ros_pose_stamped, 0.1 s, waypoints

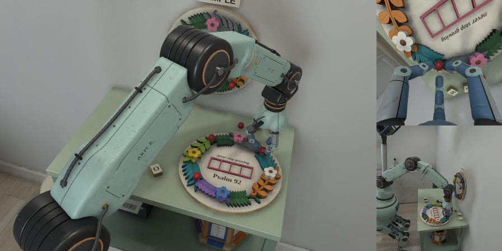R 517 -297 63, 0 0 -100, 87 50 0, 30, tips 0 -23 147, 20 11 147, -19 12 147. Base. Camera -280 -272 812, 72 19 -67, 29 -96 4
pose: {position: {x: 0.5170, y: -0.2968, z: 0.0627}, orientation: {x: 0.501, y: 0.865, z: -0.001, w: 0.002}}
gripper: {position: 0.0300}
thumb: {thumb_x: 0.0000, thumb_y: -0.0234, thumb_z: 0.1465}
index: {index_x: 0.0200, index_y: 0.0111, index_z: 0.1466}
middle: {middle_x: -0.0195, middle_y: 0.0117, middle_z: 0.1468}
base: {forward: 0.0000, left: 0.0000, turn_left: 0.000}

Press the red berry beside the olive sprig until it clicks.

pose: {position: {x: 0.5171, y: -0.2968, z: 0.0558}, orientation: {x: 0.497, y: 0.868, z: 0.001, w: 0.002}}
gripper: {position: 0.0303}
thumb: {thumb_x: 0.0000, thumb_y: -0.0237, thumb_z: 0.1465}
index: {index_x: 0.0204, index_y: 0.0119, index_z: 0.1472}
middle: {middle_x: -0.0197, middle_y: 0.0117, middle_z: 0.1468}
base: {forward: 0.0000, left: 0.0001, turn_left: 0.000}
